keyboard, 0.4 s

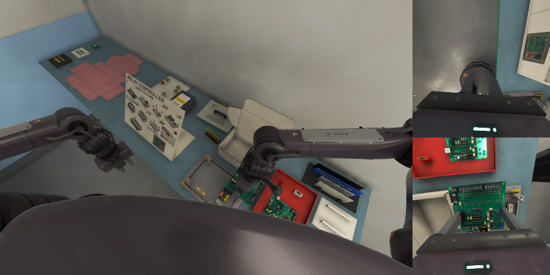R 153 609 161, 0 100 0, -64 0 -77, 94. L -334 594 228, 0 100 0, 73 0 69, 30. Base. Head 10 58. Camera 741, 0 85 53, 100 0 0

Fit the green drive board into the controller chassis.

R> a97 f10 w31 x10 L> a1
